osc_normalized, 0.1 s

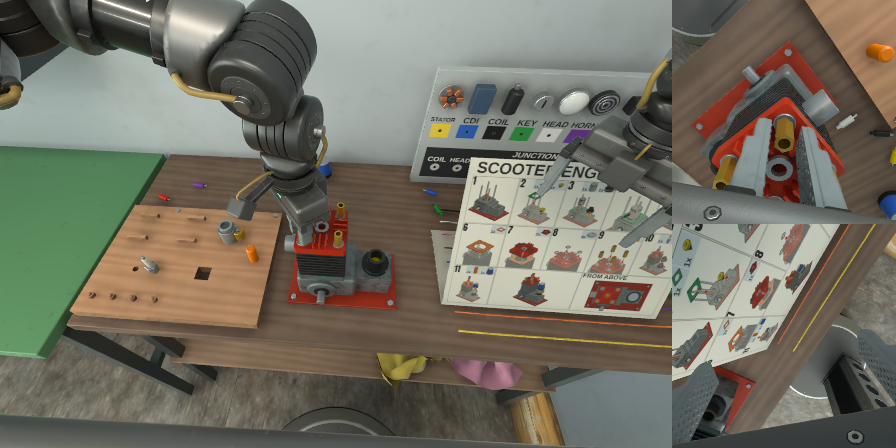R 428 -341 266, 0 0 -100, -76 -65 0, 110. L 429 76 188, 1 0 -100, 81 59 1, 21. Base. Camera 125 3 607, 61 3 -79, 5 -100 0

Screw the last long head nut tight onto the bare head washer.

[0.000, 0.000, 0.000, 0.000, 0.000, 0.000, -1.00, 0.000, 0.000, 0.000, 0.000, 0.000, 0.000, 0.62, 0.000, 0.000, 0.000]
